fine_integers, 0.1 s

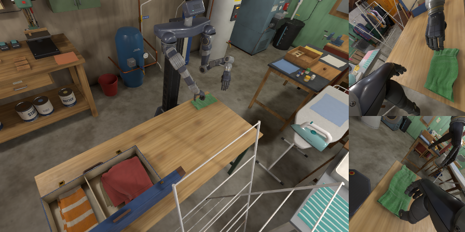R 376 -42 85, 0 0 -100, -1 100 0, 46, tips 15 17 124, 21 78 125, 4 79 125, -13 79 122, -28 81 109. L 408 206 183, 0 0 -100, -77 64 0, 96, tips 15 13 123, 21 -106 124, 4 -107 125, -12 -107 122, -28 -104 102. Base. Camera 1285 -1020 1235, -53 43 -73, 55 83 9
37626,-4161,8479,217,-31408,-5,4601,1506,1728,12399,2112,7785,12511,444,7873,12482,-1270,7851,12157,-2772,8054,10934,40817,20617,18266,13293,-28438,-8,9600,1506,1253,12282,2092,-10599,12393,398,-10685,12543,-1242,-10735,12190,-2797,-10423,10229,0,0,0

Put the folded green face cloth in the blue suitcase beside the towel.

37348,-3521,6722,86,-31401,-4,4365,1500,1816,12393,2113,7760,12508,444,7808,12482,-1273,7808,12154,-2768,8022,10936,40835,20627,18258,13293,-28435,-8,9600,1502,1256,12333,2093,-10670,12345,399,-10681,12460,-1239,-10731,12194,-2761,-10417,10223,-3,-8,0
